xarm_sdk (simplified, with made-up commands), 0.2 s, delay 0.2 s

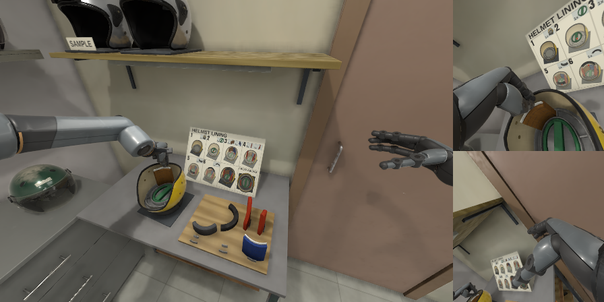R 477 -394 384, 46 86 -23, 89 -45 10, 96, tips 17 -13 122, 29 106 123, 6 107 125, -18 107 121. L 706 245 177, 13 0 -99, -99 -4 -13, 0, tips 16 -39 123, 24 -50 125, 6 -51 124, -13 -41 63. Base. Camera 139 -2 612, 83 -2 -55, -2 -100 0
right.set_servo_cartesian([476.6, -393.9, 384.2, 156.5, -75.2, 86.0])
right.set_gripper_position(850)
right.move_thumb(16.8, -12.7, 121.9)
right.move_index(29.1, 105.9, 123.5)
right.move_middle(5.6, 107.0, 124.6)
right.move_ring(-18.0, 106.8, 121.1)
left.set_servo_cartesian([705.7, 245.1, 177.3, -172.6, -0.1, -87.4])
left.set_gripper_position(0)
left.move_thumb(15.5, -39.3, 122.7)
left.move_index(23.7, -50.0, 124.7)
left.move_middle(5.6, -51.1, 124.3)
left.move_ring(-13.2, -40.9, 63.0)
base.move(0.0, 0.0, 0.0)

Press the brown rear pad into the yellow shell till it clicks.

right.set_servo_cartesian([476.5, -394.0, 384.0, 156.5, -75.2, 86.0])
left.set_servo_cartesian([701.9, 245.1, 176.5, -173.8, 0.0, -87.4])
left.move_thumb(16.6, -42.4, 121.8)
left.move_index(23.8, -51.9, 124.9)
left.move_middle(5.6, -49.9, 124.3)
left.move_ring(-13.2, -40.9, 61.6)
